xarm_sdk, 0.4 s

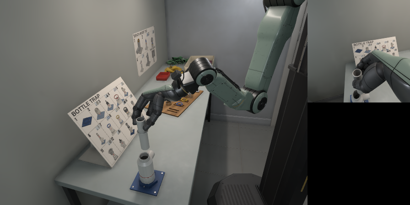R 600 257 261, 45 49 -75, 74 -68 1, 25, tips 20 34 148, 31 77 150, 8 79 150, -13 52 67. Base. Camera 487 779 617, 11 -88 -47, -99 -7 -10
arm.set_servo_cartesian([599.8, 257.2, 261.1, 179.4, -41.8, 47.9])
arm.set_gripper_position(183)
arm.move_thumb(20.0, 34.3, 148.4)
arm.move_index(30.7, 77.4, 149.7)
arm.move_middle(8.1, 78.8, 149.8)
arm.move_ring(-13.3, 52.2, 67.5)
base.move(0.0, 0.0, 0.0)

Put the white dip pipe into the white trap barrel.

arm.set_servo_cartesian([603.7, 279.0, 251.4, 179.7, -42.1, 48.2])
arm.set_gripper_position(74)
arm.move_thumb(20.5, 48.4, 145.1)
arm.move_index(29.9, 70.8, 147.9)
arm.move_middle(7.7, 70.4, 147.0)
arm.move_ring(-13.3, 52.3, 67.5)
